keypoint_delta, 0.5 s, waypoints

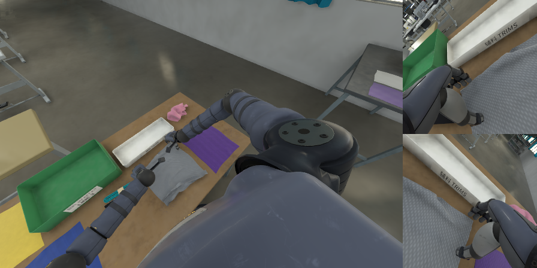R -187 763 429, -2 100 1, -80 -3 60, 71, tips 15 3 125, 21 90 125, 4 90 125, -13 91 122, -28 92 108. L -311 764 239, -2 100 1, 81 2 -59, 71, tips 15 -3 124, 21 -90 126, 4 -90 126, -13 -91 121, -28 -92 108. Base. Head -40 56. Camera 800, 0 83 56, 100 0 0

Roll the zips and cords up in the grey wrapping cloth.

R497523500504500498497499503t500501500i500500500m500500500r500500500l500500500 L497523502504499497497499503t500500500i500500500m500500500r500500500l500500500 B500500500
